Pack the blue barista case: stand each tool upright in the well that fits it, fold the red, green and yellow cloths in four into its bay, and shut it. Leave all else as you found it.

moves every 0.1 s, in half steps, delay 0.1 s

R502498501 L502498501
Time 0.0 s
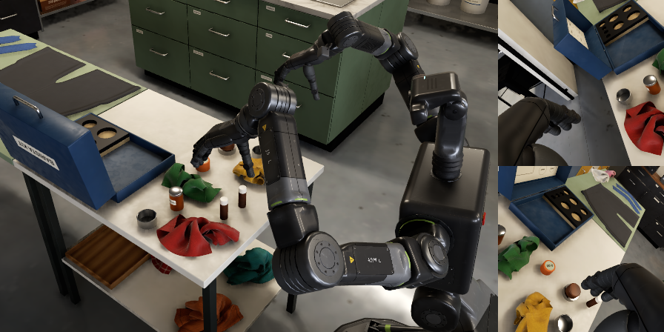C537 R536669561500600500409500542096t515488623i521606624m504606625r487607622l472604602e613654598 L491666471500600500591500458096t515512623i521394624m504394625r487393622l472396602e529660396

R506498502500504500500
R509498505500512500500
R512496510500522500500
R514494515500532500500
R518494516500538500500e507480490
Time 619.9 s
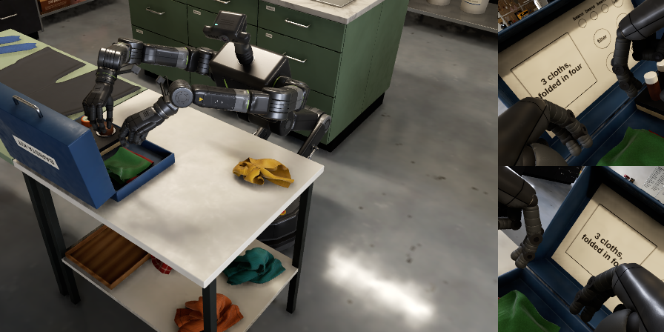C537 R390720588506596473471476408026t515526624i524567625m506567625r490540566l479539559e390706698 L415721570468595505582525552027t515474625i524433625m506433625r490460566l479461560e525699598

hold
R503494503
hold
hold
R502496501
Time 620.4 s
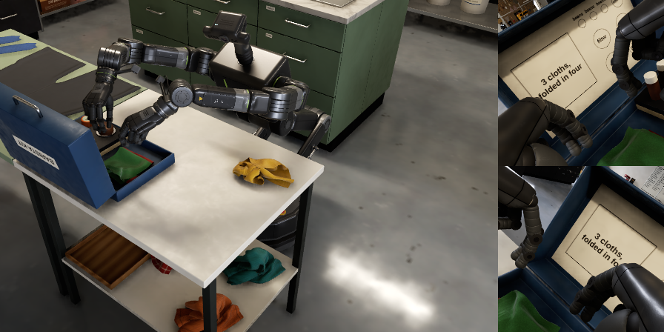C537 R390720588506596473471476407026t515526624i524567625m506567625r490540566l479539559e390705698 L415721570469595505582524552027t515474625i524433625m506433625r490460566l479461560e525699598

hold
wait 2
R501496502499500502500 L501496502
R503482503e505508491 L503482503e493510496
R505464506498500501500e508508486 L505464506498500501500e488514499
R507446506e517496484 L507446506e484506506
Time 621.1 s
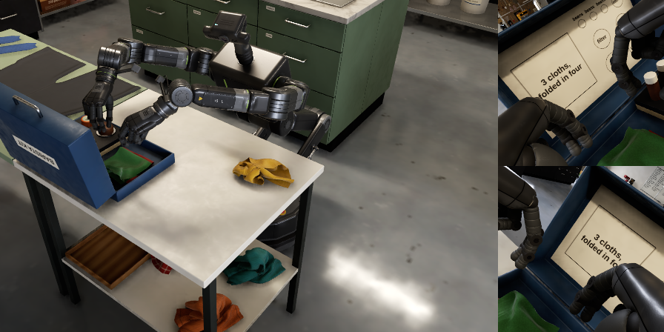C537 R390719588506596473471476408026t515526624i524567625m506567625r490540566l479539559e390706698 L415720570469595505582524552027t515474625i524433625m506433625r490460566l479461560e525700598

R507438506e525484480 L506436508e479496517
R505442506499500502500e529480477 L505442504500500500500e474490519
R502448501e530474482 L500448500e474482524
R500458500e529470487 L500460500e481478524
R500462500e529470487 L499462502e480478525
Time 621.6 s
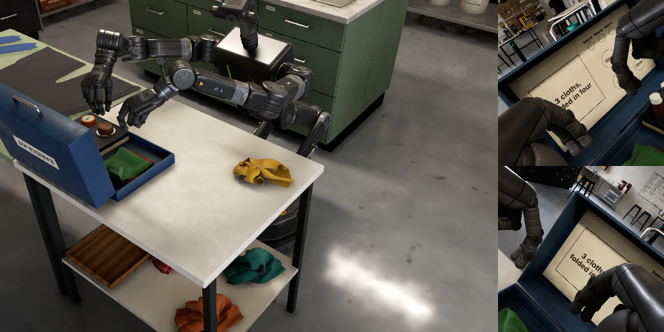C537 R391704589505596471471474408026t515526624i524567625m506567625r490540566l479539559e396701695 L416705571468595504582526552027t515474625i524433625m506433625r490460566l479461560e521697601

R502460501e528468489 L502460501e482474526
R502462501e531466488 L502460501e481472528
R502462501e533464487 L502462501e478470531
R500460500501500498500e537462486 L500462500e475466535
R501464498502500499500e538462484 L500466500e473464536
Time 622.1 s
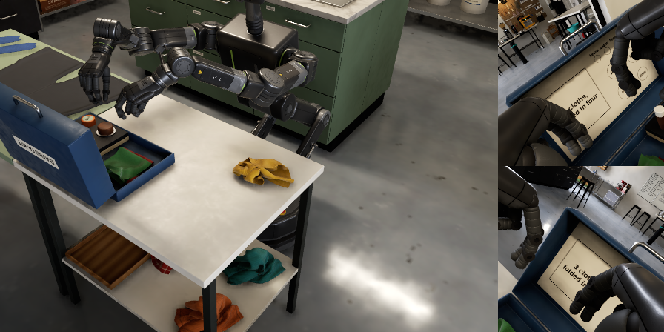C537 R390694588505596472471474408026t515526624i524567625m506567625r490540566l479539559e403692693 L415695571468595504582525552027t515474625i524433625m506433625r490460566l479461560e517690608

R499478498e536468485 L499476498502500501500e473470534
Re527486485 L499492498502500499500e477484529
R501502498 L501502498e482500518
hold
hold
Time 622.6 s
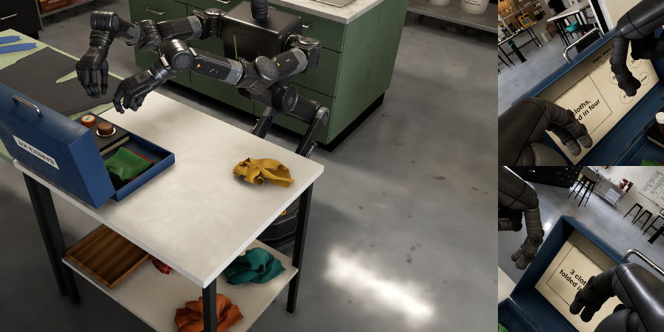C537 R390690588506596473471476407026t515526624i524567625m506567625r490540566l479539559e410687690 L415691570469595506582524552027t515474625i524433625m506433625r490460566l479461560e512684615

R501490502500500500500
R503490505
R507494506t500497500i500503500m500503500 L507494506t500502500i500498500m500498500
R515500519500502500500t500492500i500508500m500508500 L521500512498500499500t500508500i500492500m500492500
R525508534501504502500t500491500i500509500m500509500 L540506520496500499500t500509500i500491500m500491500
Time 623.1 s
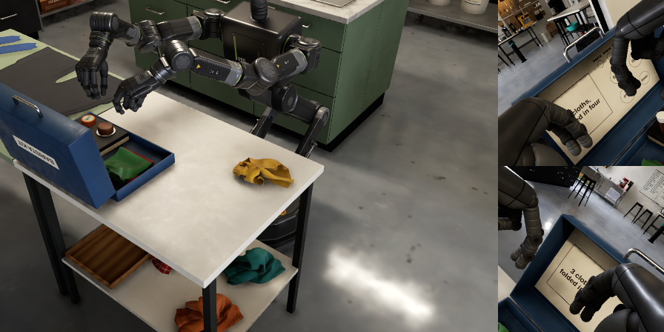C537 R390690588506596473471476407027t515526624i524568625m506568625r490540566l479539559e409687690 L415691570469595505582524552027t515474625i524432625m506432625r490460566l479461560e512685614

R541514553503506503500 L566510532494500500500
R553516568503506503500 L581514542492500500500
R559518577503506505500 L594518548492500498500
R560520580503506505500 L596520551492500498500
R558522579505506504500 L596520549492500498500
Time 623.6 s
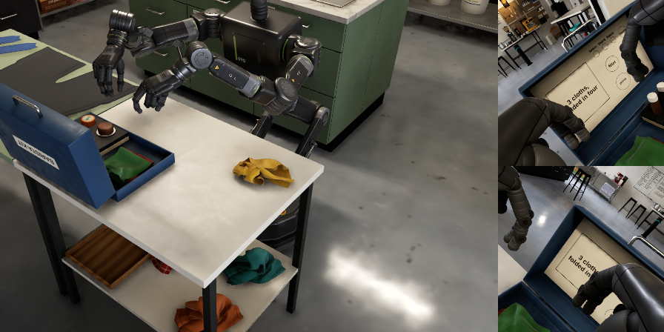C537 R400694601502597474467476409045t515517624i524577625m506577625r490540566l479539559e400698700 L431695578469595499582527551045t515483625i524423625m506423625r490460566l479461560e530698604

R559522577505506504500 L594520548492502498500e588530484
R559522577505508504500 L592518548495502496500e587522488
R560522580505508504500 L594518548495502496500
R560522580505506504500 L594518548492500498500
R558520579505506504500 L594518548492500498500
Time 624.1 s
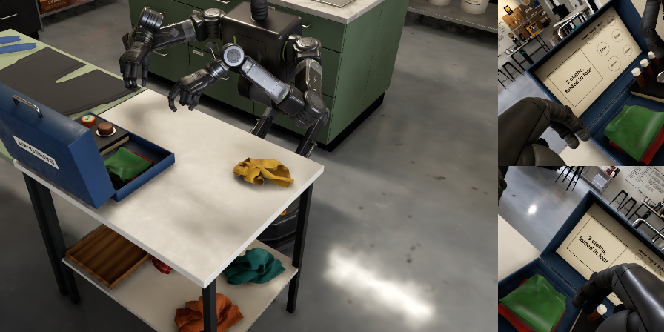C537 R414700621496597477462477410045t515517624i524577625m506577625r490540566l479539559e395705711 L455701590471595493583529548045t515483625i524423625m506423625r490460566l479461560e554707600

R558520579505506504500 L594520548492500498500
R556520579505508504500e493496519 L592518548493500496500
R550516564e490478520 L576514541495502496500
R536512550504504501500e488470519 L558510531496502499500
R519508528e493478510 L530506517498500499500
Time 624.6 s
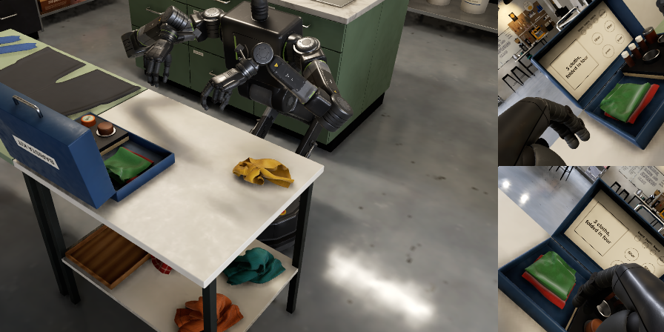C537 R428706640491598480458478412045t515517624i524577625m506577625r490540566l479539559e392706717 L478706602472595485583531546045t515483625i524423625m506423625r490460566l479461560e576710603

L511500505
hold
hold
hold
hold
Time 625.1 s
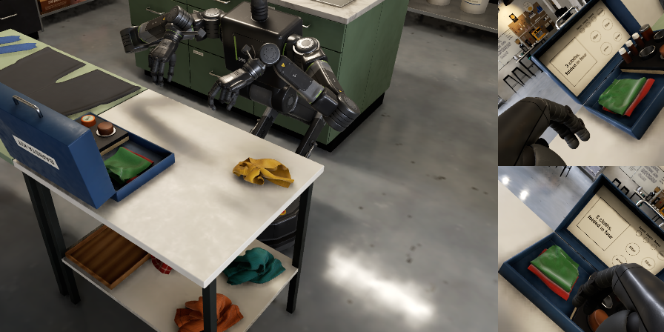C537 R430707644491598481457479412045t515517624i524577625m506577625r490540566l479539559e391703718 L482707603473595485583531546045t515483625i524423625m506423625r490460566l479461560e580710604

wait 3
B500502500
B499507500
L501498502 B497515500
B494524500
B492532500
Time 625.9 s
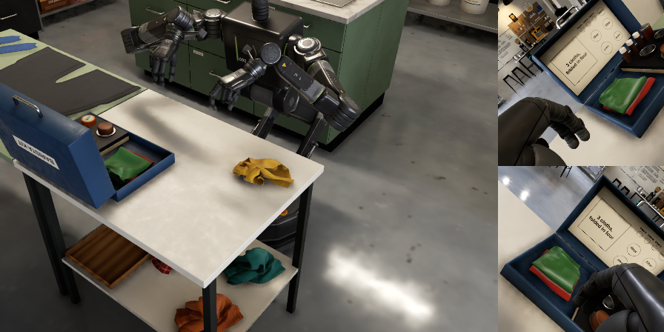C537 R432707643492598481457479412045t515517624i524577625m506577625r490540566l479539559e394703717 L483707603473595485583531546045t515483625i524423625m506423625r490460566l479461560e582710603

B491540500
B490547500
B489553500
B488557500
B486563500
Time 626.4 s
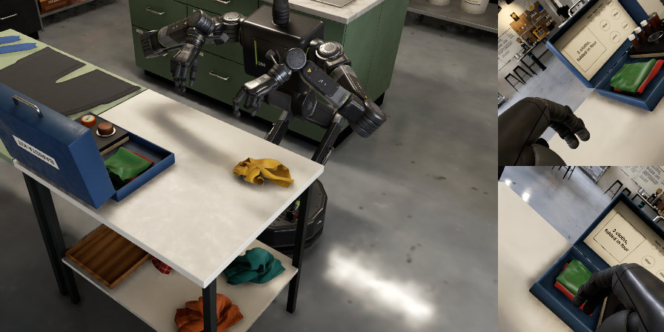C537 R453707634491598481457479412045t515517624i524577625m506577625r490540566l479539559e414703708 L504707594473595485583531546045t515483625i524423625m506423625r490460566l479461560e603710594

B485567500
B485568500
B485570500
B485570500
B485569500
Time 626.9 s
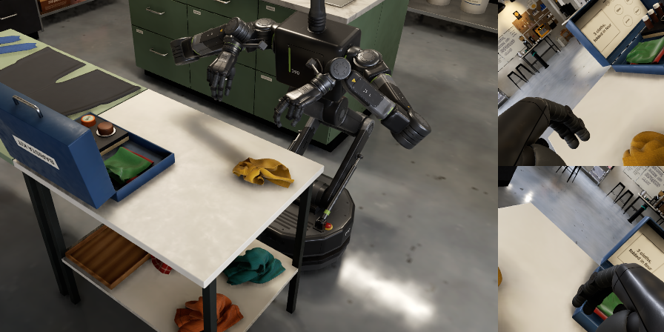C537 R486707620491598481457479412045t515517624i524577625m506577625r490540566l479539559e446703694 L537707579473595485583531546045t515483625i524423625m506423625r490460566l479461560e635710580

B485568500
B486564500
B487560500
B488554500
B489549500
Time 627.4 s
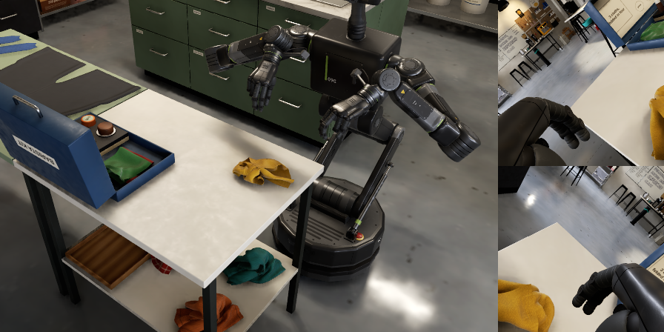C537 R518707605491598481457479412045t515517624i524577625m506577625r490540566l479539559e479703680 L570707565472595485583532546045t515483625i524423625m506423625r490460566l479461560e667710565

B491542500
B493535500
B494527500
R497500503 B496519500
B498510500
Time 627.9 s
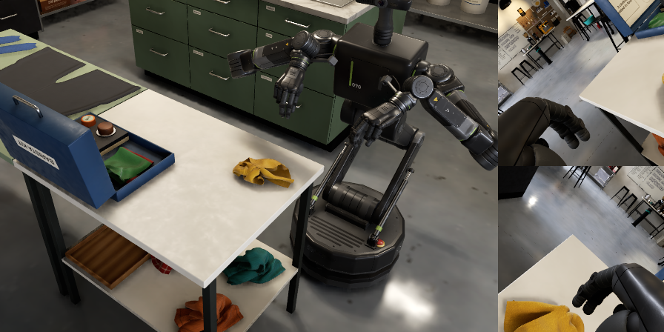C537 R538707596491598481457479412045t515517624i524577625m506577625r490540566l479539559e498703671 L589707556472595485583532546045t515483625i524423625m506423625r490460566l479461560e686710557

B499504499
B500505494
B501511487
B501518479
B501524473
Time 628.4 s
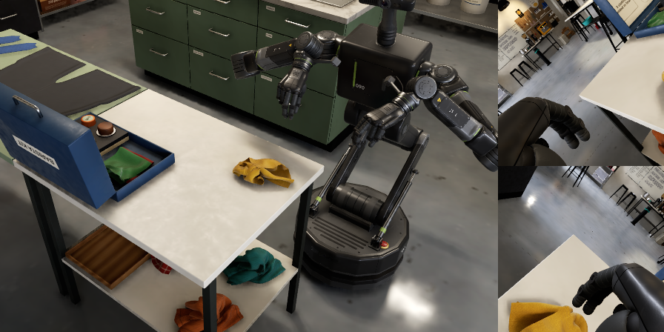C537 R539707597491598481455479413045t515517624i524577625m506577625r490540566l479539559e502703671 L590707556473595485584531544045t515483625i524423625m506423625r490460566l479461560e688710553

B501529466
B502535459
B503540452
B504545447
B505550441
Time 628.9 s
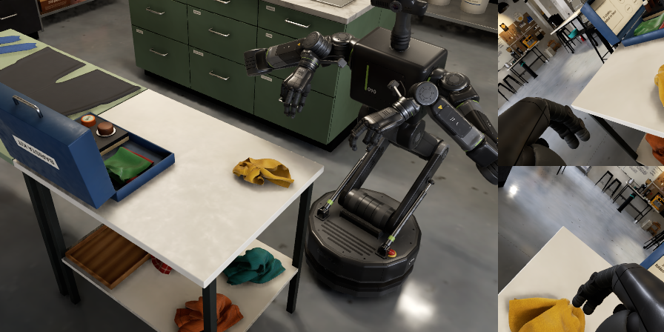C537 R542707598489598483444479419045t515517624i524577625m506577625r490540566l479539559e514703677 L587707551471595489589531533045t515483625i524423625m506423625r490460566l479461560e684710536

B505554437
B505558432
B506560429
B507564425
B507567420
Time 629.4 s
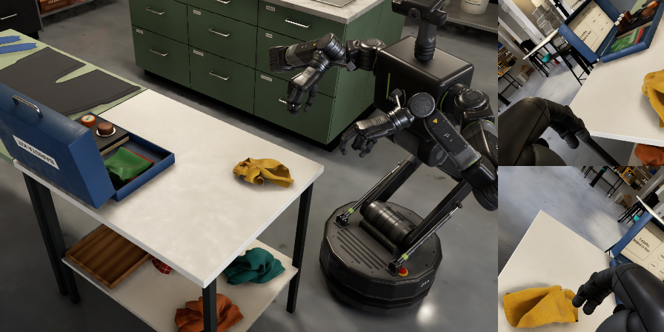C537 R547707601485598486427479434045t515517624i524577625m506577625r490540566l479539559e538703684 L579707544469595496594531512045t515483625i524423625m506423625r490460566l479461560e670710508

B507569418
B508571416
B508571416
B508572415
B508572414
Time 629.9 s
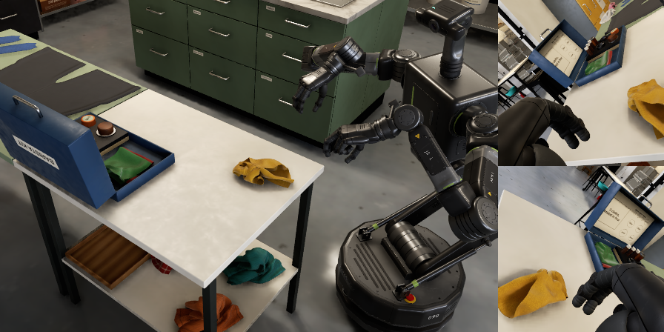C537 R553707603481598491411479459045t515517624i524577625m506577625r490540566l479539559e569703685 L567707539469595505593531483045t515483625i524423625m506423625r490460566l479461560e643710477

B508573413
B508571416
B508570418
B507567421
B506565423
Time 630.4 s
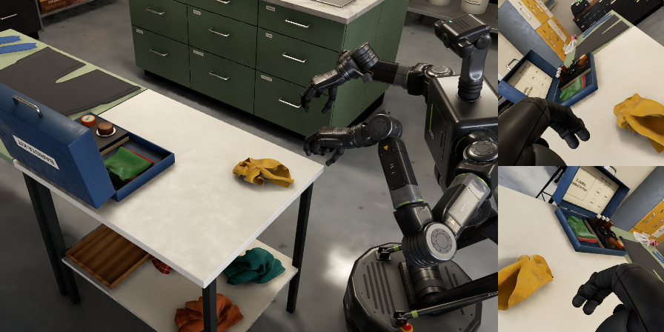C537 R559707602479598497403479488045t515517624i524577625m506577625r490540566l479539559e600703676 L553707538472595515584532456045t515483625i524423625m506423625r490460566l479461560e607710456

B506563425
B506559430
B506556434
B505552439
B504547444
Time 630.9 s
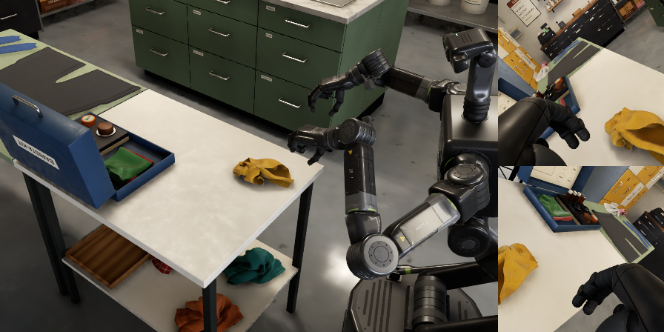C537 R564707601479598503403479514045t515517624i524577625m506577625r490540566l479539559e623703661 L542707540477595521569531435045t515483625i524423625m506423625r490460566l479461560e572710447

B503543449
B502537456
B502532463
B502526470
B501520476
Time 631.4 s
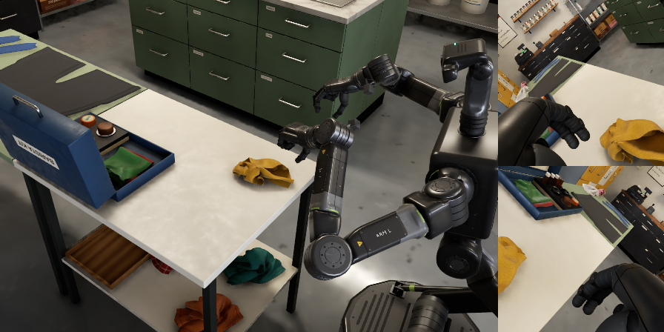C537 R568707599480598506407479531045t515517624i524577625m506577625r490540566l479539559e636703648 L535707543481595525557531424045t515483625i524423625m506423625r490460566l479461560e548710446

B501514483
B500508490
hold
hold
hold
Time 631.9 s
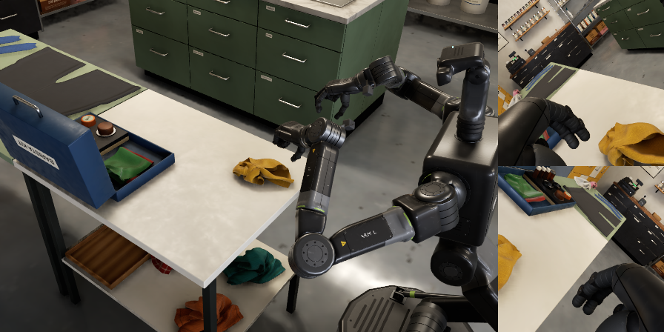C537 R569707599481598507409479536045t515517624i524577625m506577625r490540566l479539559e640703644 L533707544483595526553531421045t515483625i524423625m506423625r490460566l479461560e541710447

hold
hold
L499510510503500503500t500496500i500504500m500505500
L499524525509502505500t500495499i500502500m500502499
L497540541514502508500t501488498i499505500m500505499r500500498l500500498
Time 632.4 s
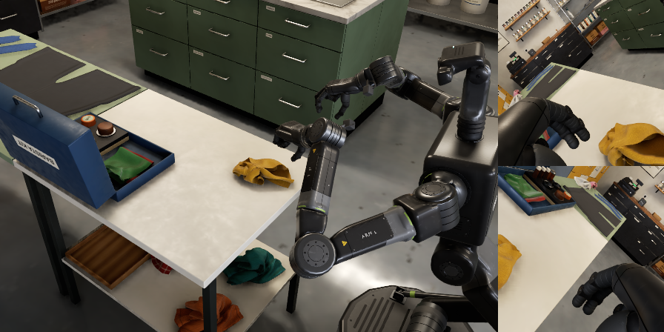C537 R569707599481598507409479536045t515517624i524577625m506577625r490540566l479539559e639703644 L532708545482595527553532421043t515482625i524424625m506424625r490460566l479461560e541711447

L494552550516502511500t500499500i500501500m500501500r499500500l501500500
L492558556518502511500t500494499i500504499m500504499r500500499l500500499
L492560558519502512500t499504501i501500500m500500501r500500501l500500501
L492560558521502514500i500500501
L492558556519502512500i500499501
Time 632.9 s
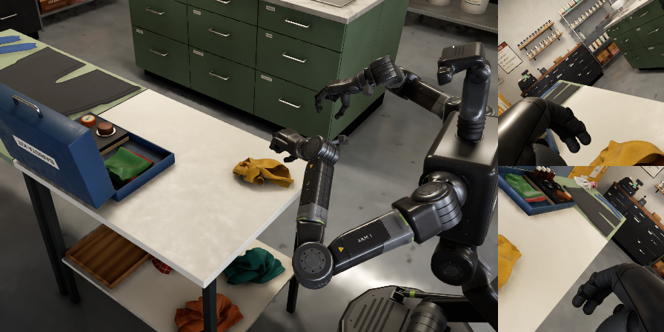C537 R569707599481598507409479536045t515517624i524577625m506577625r490540566l479539559e639703644 L530721558475588540548547426031t515475624i524429625m506429624r490460565l478461559e544724450

L493554546514500508500
L492550535
L492546527501500502500
L493542525
L494534519
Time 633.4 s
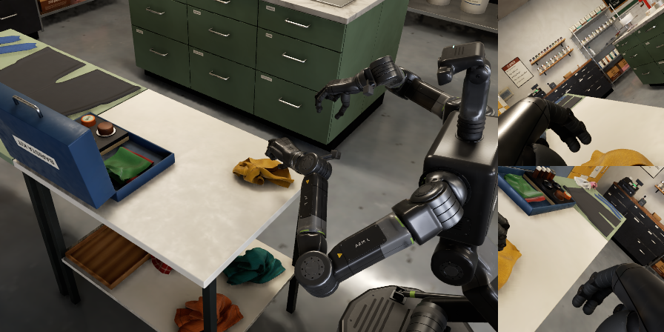C537 R569707599481598507409479536045t515517624i524577625m506577625r490540566l479539559e639703644 L527735570470582548544557431036t515478625i524428626m506428626r490460566l478461560e548737455

L496524513
L498512506
hold
hold
hold
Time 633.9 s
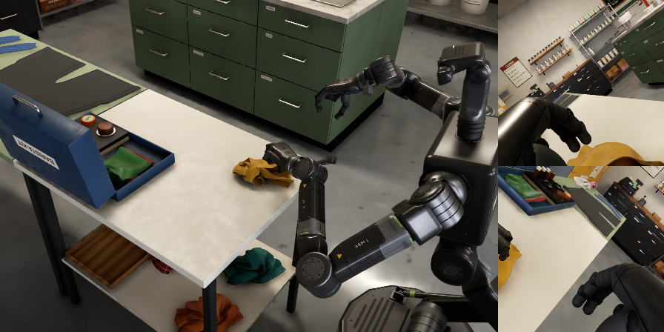C537 R569707599481598507409479536045t515517624i524577625m506577625r490540566l479539559e639703644 L526741573470582548544557431036t515478625i524428626m506428626r490460566l478461560e550740457

L499502502
L496506505e498498501
L493514508
L491516510
L492518512
L490516514
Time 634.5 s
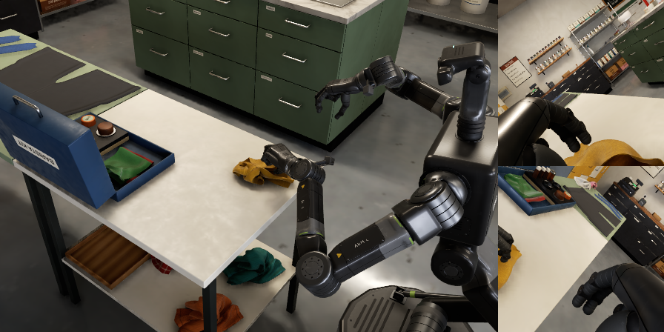C537 R569707599481598507409479536045t515517624i524577625m506577625r490540566l479539559e639703644 L525743575470582548544557430036t515478625i524428626m506428626r490460566l478461560e550740458

L488510513
L488504513
L488498513
L486500511
L489498509
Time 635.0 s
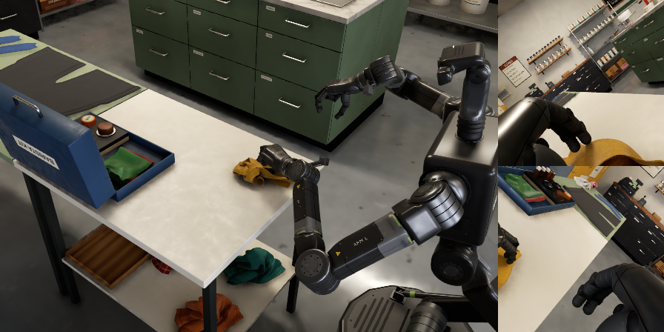C537 R569707599481598507409479536045t515517624i524577625m506577625r490540566l479539559e639703644 L521746578470582548544557430036t515478625i524428626m506428626r490460566l478461560e550741462

L492498506
L497496503
hold
hold
L498500499t500496500i500504500m500503500
L496502501t500494500i500507500m500506500
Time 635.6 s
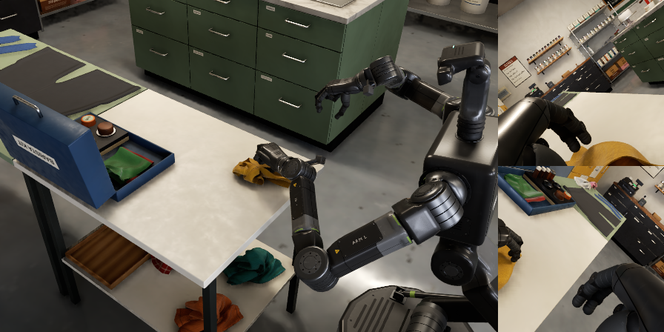C537 R569707599481598507409479536045t515517624i524577625m506577625r490540566l479539559e639703644 L519746580470582548544557430036t515478625i524428626m506428626r490460566l478461560e549741463

L494502498i500507500
L497498497t500495500i500507500m500506500
L498496493t500495500i500507500m500506500
L498494491t500495500i500507500m500506500
L497494489t500496500i500507500m500506500
